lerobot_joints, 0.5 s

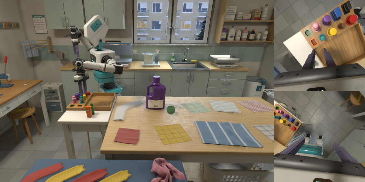R joints 150 27 -100 101 -35 99 -107, 293 -84 386, 0 0 -100, 0 -100 0, 128. L joints 89 85 -78 112 -86 100 -26, 368 430 139, 1 0 -100, -80 -60 0, 37. Torso joints 375. Base. Camera 620 1790 681, -46 -81 -37, -87 49 0
{"right_j1.pos": 149.6, "right_j2.pos": 26.7, "right_j3.pos": -99.9, "right_j4.pos": 100.5, "right_j5.pos": -34.9, "right_j6.pos": 98.5, "right_j7.pos": -106.7, "right_grip.pos": 100, "left_j1.pos": 89.2, "left_j2.pos": 85.1, "left_j3.pos": -78.2, "left_j4.pos": 112.4, "left_j5.pos": -86.0, "left_j6.pos": 100.0, "left_j7.pos": -25.5, "left_grip.pos": 29, "t1.pos": 375.0, "forward.pos": 0.0, "left.pos": 0.0, "turn_left.pos": 0.0}

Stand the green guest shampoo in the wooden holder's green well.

{"right_j1.pos": 149.6, "right_j2.pos": 26.7, "right_j3.pos": -100.0, "right_j4.pos": 100.5, "right_j5.pos": -34.9, "right_j6.pos": 98.5, "right_j7.pos": -106.7, "right_grip.pos": 100, "left_j1.pos": 88.1, "left_j2.pos": 89.0, "left_j3.pos": -77.4, "left_j4.pos": 107.2, "left_j5.pos": -86.8, "left_j6.pos": 100.4, "left_j7.pos": -53.4, "left_grip.pos": 31, "t1.pos": 374.9, "forward.pos": -0.2, "left.pos": 0.0, "turn_left.pos": 0.0}
